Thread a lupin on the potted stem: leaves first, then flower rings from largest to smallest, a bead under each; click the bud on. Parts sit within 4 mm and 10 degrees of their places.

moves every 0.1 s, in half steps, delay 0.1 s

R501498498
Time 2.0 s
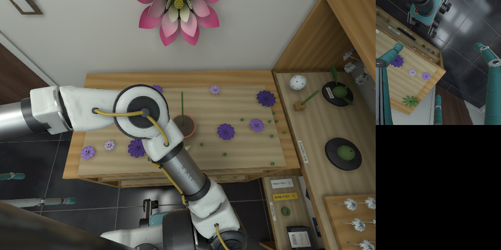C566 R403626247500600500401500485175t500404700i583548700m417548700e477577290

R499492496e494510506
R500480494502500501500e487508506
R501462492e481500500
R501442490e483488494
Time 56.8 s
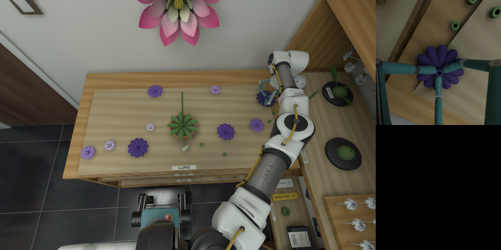C566 R611707381500600500401500485012t500488667i513507668m490506667e576617296

Ri495497498
R496490494
R496478494i496498499
R492454493
R487426489
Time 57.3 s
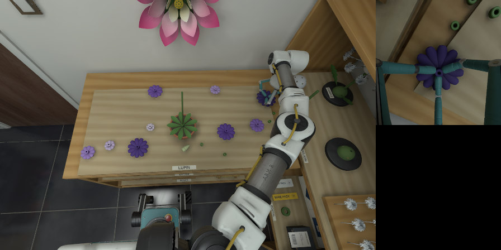C566 R611706381500600500401500485012t500488667i512507668m490506667e576617296

R477400486
R464382482e530440468
R451370477
R442366472
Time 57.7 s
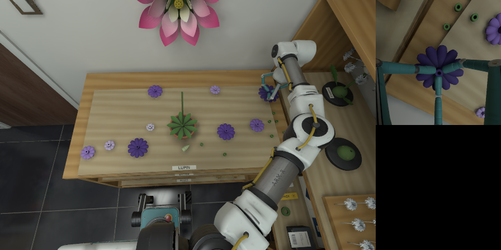C566 R607688380500600500401500485012t500488667i512508668m490506667e583607289

R436368470
R434370469
R430372468e511450474
R427374467
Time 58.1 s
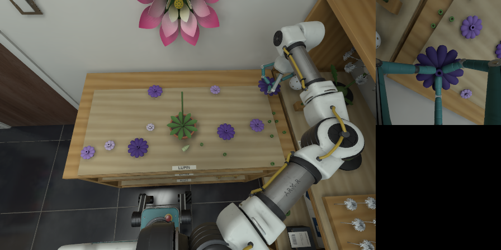C566 R596668375500600500401500485012t500488667i512508668m490506667e588598282

R419380464i497497498
R410388461
R400398458
R393408454e501468484
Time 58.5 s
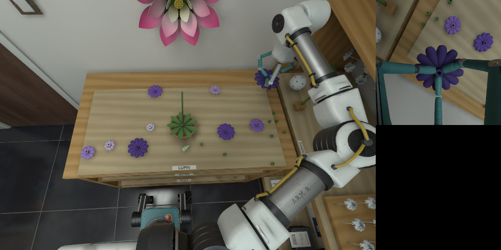C566 R583649370500600500401500485012t500488667i512507668m490506667e589591278

R388418452e497466489
R384426450e495466490
R378432449
R376438448
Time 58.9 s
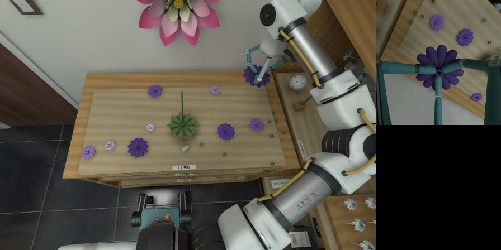C566 R567638363500600500401500485012t500488667i512507668m490506667e590587275

R374442447
R372448447e484470505
R370452446e478464509
R369456445e475464511
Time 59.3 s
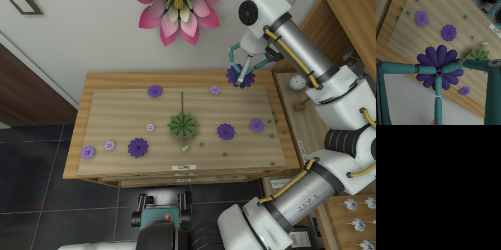C566 R545629353500600500401500485012t500488667i512507668m490506667e587580275

R369458445e472464514
R367462445e467462516
R367466443
R367468443
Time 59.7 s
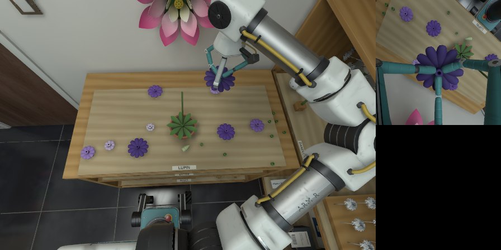C566 R524623345500600500401500485012t500488667i512507668m490506667e581573278

R370470446
R378474449e455462521
R393476455e456464517
R413482462e465470511
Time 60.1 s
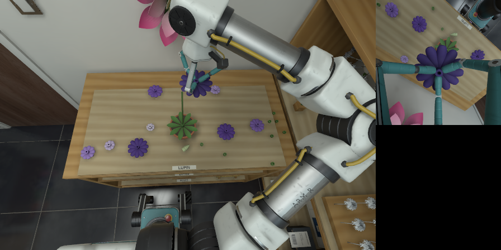C566 R504618336500600500401500485012t500488667i512507668m490506667e574567281

R441488474
R467492485
hold
hold
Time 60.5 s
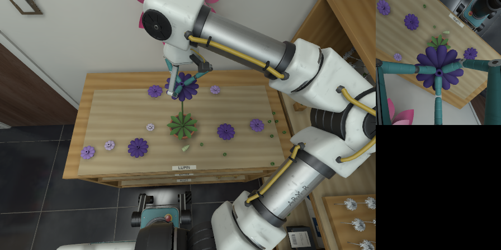C566 R497617333500600500401500485012t500488667i512507668m490506667e570564282

hold
hold
R500514500
R501528503
R501536503i496497497m502500500
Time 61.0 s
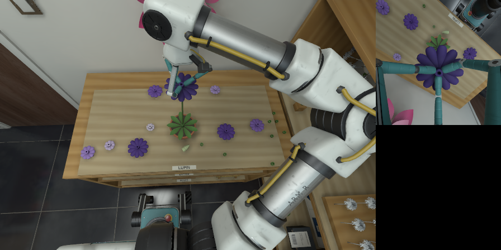C566 R497618333500600500401500485012t500488667i512507668m490506667e570564282

R499536502
R498530499
R499528497
R497530497
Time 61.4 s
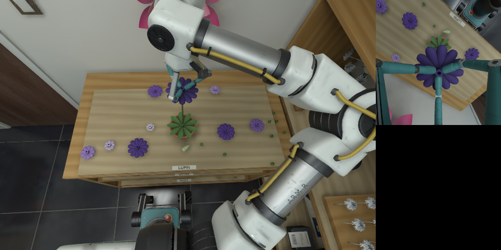C566 R497625334500600500401500485012t500488667i512507667m490506668e572567283

R496532499
R496524499
R498514499
hold
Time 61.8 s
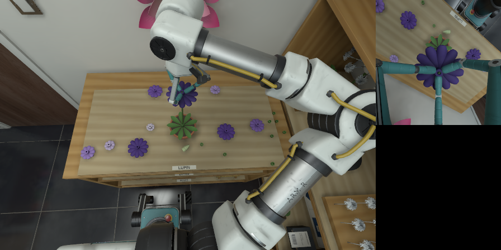C566 R497629334500600500401500485012t500488667i512507667m490506668e573569284

hold
hold
R499512497e505502497
R499528497
R497552497
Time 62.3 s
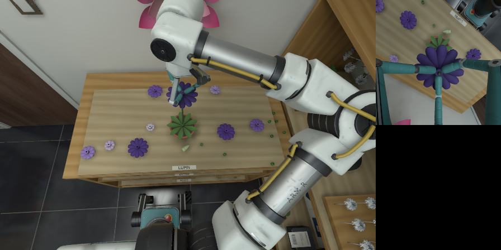C566 R497630334500600500401500485012t500488667i512507667m490506668e573570284

R496572499
R496586499
R498588499e513538511
R499576497i497498498m502499498
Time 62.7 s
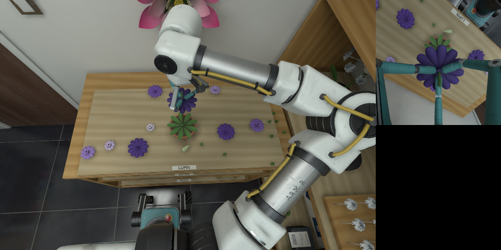C566 R497642334500600500401500485012t500488667i512507667m490506668e575575286

R499558497
R499536497
hold
hold
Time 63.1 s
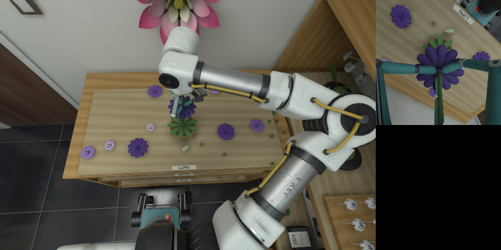C566 R497651334500600500401500485012t500488667i512507667m490506667e576578287

hold
hold
Rt500501500i497498499m502500500
Rt500495507i501500505m498502505
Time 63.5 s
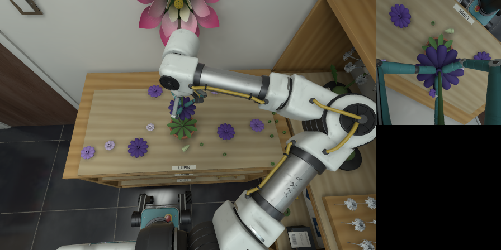C566 R497652334500600500401500485012t500488667i512507667m490506667e576578287

Rt500465527i527515527m472517527
Rt500435532i554531533m444532533
Rt500431522i565537523m434537523
Rm455525506
